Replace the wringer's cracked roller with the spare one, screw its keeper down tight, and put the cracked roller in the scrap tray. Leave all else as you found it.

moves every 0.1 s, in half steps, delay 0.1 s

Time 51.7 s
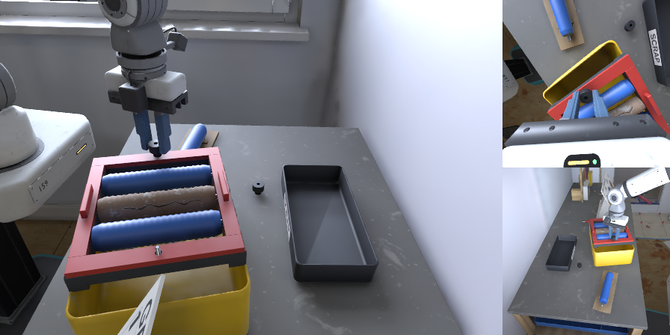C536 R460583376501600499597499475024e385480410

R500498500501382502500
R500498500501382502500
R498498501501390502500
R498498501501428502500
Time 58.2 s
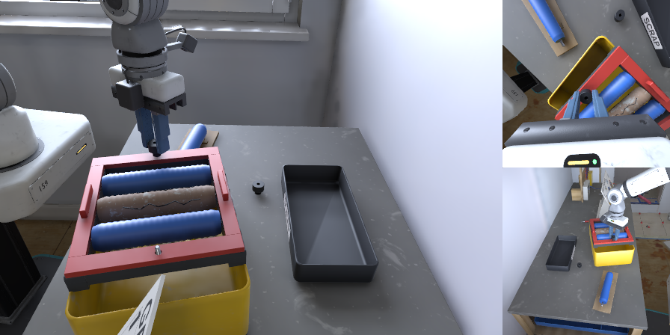C536 R460583376500600499589499455022e385480410

R499498498503380501500
R500498500503382501500
R500498500501382502500
R500498500501382502500
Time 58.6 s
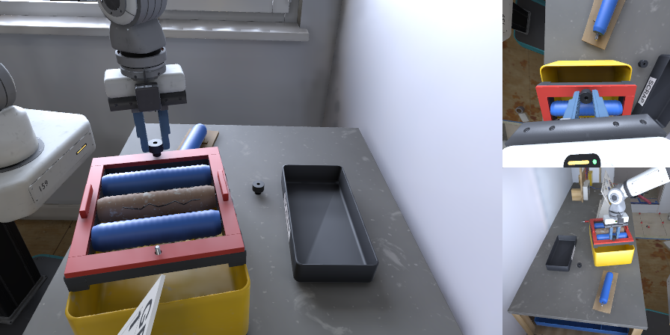C536 R460583376501600499596499528022e384479410

R500498500501408502500
R502498499501452502500
hold
hold
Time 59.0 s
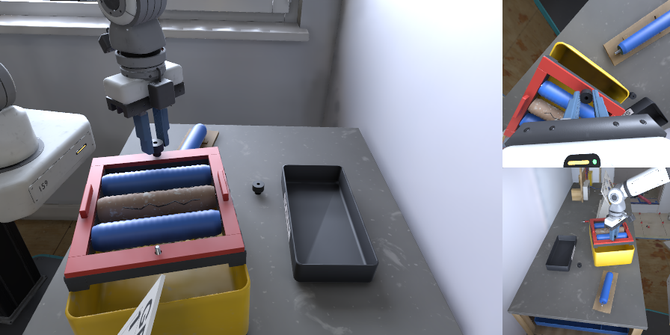C536 R460583376501600500561500580022e384479410

hold
R500498500501500502511
hold
hold
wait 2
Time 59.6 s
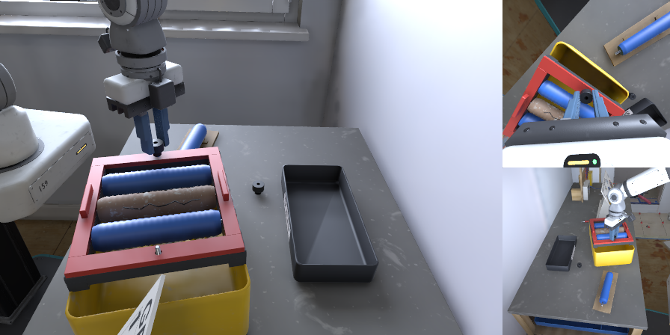C536 R460583376501600500560499580027e384480410

hold
R500500500500526500500
R500500500498572501500
R500500500498606501500
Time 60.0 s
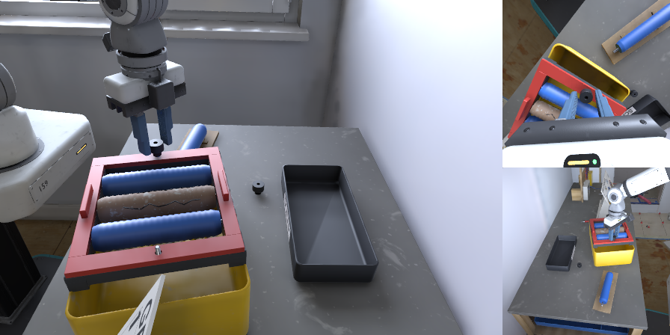C536 R460583376500600500570500571033e385480410

R500500500500616500500
R500500500500618500500
R500500500500618500500
R500500500499618503500
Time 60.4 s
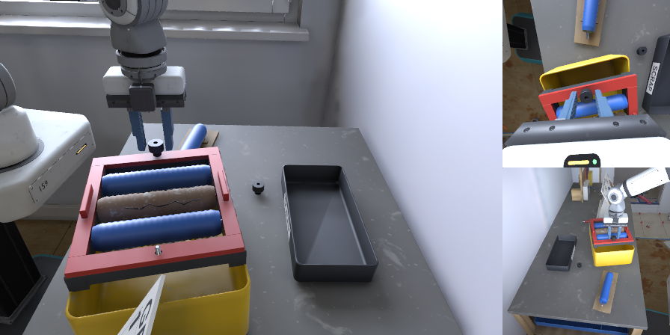C536 R460583376500600500600500495033e385480410

R500500500501618502500
R500500500500618500500
R498500501498620501500
R498498501498620501500
